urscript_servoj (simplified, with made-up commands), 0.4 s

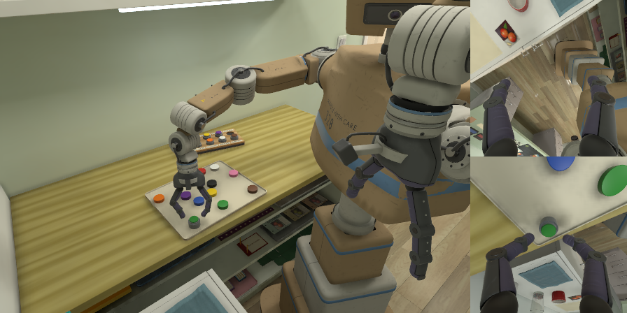R joints 88 -5 -110 39 -67 20 -36, 497 -79 56, 1 17 -99, -100 9 0, 47, tips 0 -32 146, 0 32 146. L joints 11 146 22 132 -58 59 -113, 225 343 369, 0 0 -100, 0 -100 0, 126, tips 0 75 146, 0 -74 147. Torso joints 547. Base. Camera 465 595 661, -13 -84 -52, -98 17 -3
right: servoj([1.5430, -0.0897, -1.9248, 0.6791, -1.1692, 0.3483, -0.6279])
right: rq_move(159)
right: set_thumb([0.000, -0.032, 0.146])
right: set_index([0.000, 0.032, 0.146])
left: servoj([0.1959, 2.5562, 0.3920, 2.3007, -1.0175, 1.0378, -1.9724])
left: rq_move(0)
left: set_thumb([0.000, 0.075, 0.146])
left: set_index([0.000, -0.074, 0.147])
set_torso([0.547])
set_base([0.000, 0.000, 0.0000])

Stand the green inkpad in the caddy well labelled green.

right: servoj([1.5425, -0.0768, -1.9159, 0.6982, -1.1704, 0.3366, -0.6249])
right: set_thumb([0.000, -0.033, 0.146])
